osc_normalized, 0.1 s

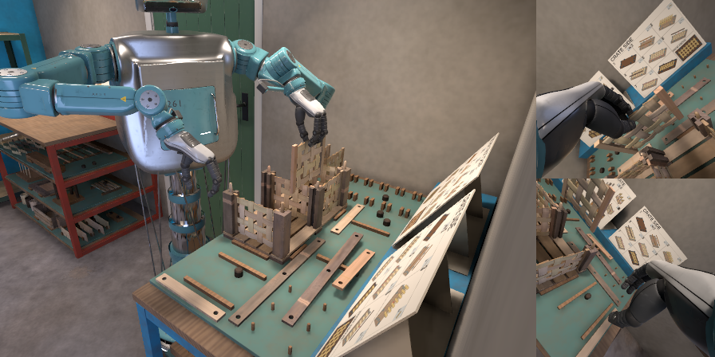R 478 -102 279, -1 0 -100, 82 58 0, 50, tips 15 14 125, 21 79 126, 4 79 126. L 484 214 346, 4 2 -100, -93 -37 -5, 1, tips 16 -40 123, 24 -56 125, 6 -56 124. Base. Camera 1197 -357 655, -77 48 -43, 52 86 2

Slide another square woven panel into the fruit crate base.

[0.000, 0.000, 0.000, 0.000, 0.000, 0.000, -0.04, 0.000, 0.000, 0.000, 0.000, 0.000, 0.000, 0.000, 0.000, 0.000, 0.004, -0.026, -0.034, 0.000, 0.000, 0.000, 0.99, 0.000, 0.000, 0.000, 0.000, 0.000, 0.000, 0.000, 0.000, 0.000, 0.000, 0.000, 0.000]
